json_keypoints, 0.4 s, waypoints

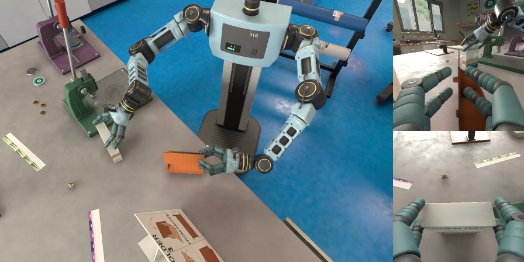R 652 -414 145, 58 -50 -64, -66 -75 0, 103, tips 19 -58 131, 19 62 131, -19 62 131, -19 -63 131. L 642 -26 135, 22 -97 0, -97 -22 -3, 19, tips 19 17 131, 19 -18 131, -19 -17 131, -19 16 131. Base. Camera 1109 90 1060, -52 -16 -84, -30 96 1
{"right": {"points": [582.9, -353.1, 222.3, 692.5, -367.0, 144.9, 611.7, -460.0, 145.3], "thumb": [18.5, -57.6, 131.2], "index": [18.6, 61.7, 130.9], "middle": [-18.6, 61.8, 130.8], "ring": [-18.6, -63.1, 130.9]}, "left": {"points": [615.4, 91.3, 134.8, 623.4, -30.0, 134.6, 661.1, -21.4, 135.6], "thumb": [18.7, 16.9, 131.3], "index": [18.6, -18.0, 131.2], "middle": [-18.6, -17.0, 131.1], "ring": [-18.6, 16.1, 130.9]}, "base": [0.0, 0.0, 0.000]}

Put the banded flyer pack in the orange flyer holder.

{"right": {"points": [581.9, -353.2, 202.0, 686.4, -372.8, 124.6, 616.0, -454.0, 124.8], "thumb": [18.5, -44.2, 132.2], "index": [18.6, 42.6, 133.7], "middle": [-18.6, 42.6, 133.5], "ring": [-18.6, -44.6, 133.8]}, "left": {"points": [610.0, 111.5, 136.6, 612.1, -11.1, 136.2, 661.4, 0.2, 137.4], "thumb": [18.7, 23.6, 130.8], "index": [18.6, -23.4, 131.0], "middle": [-18.6, -23.3, 131.0], "ring": [-18.6, 23.4, 130.7]}, "base": [0.0, 0.2, 0.000]}
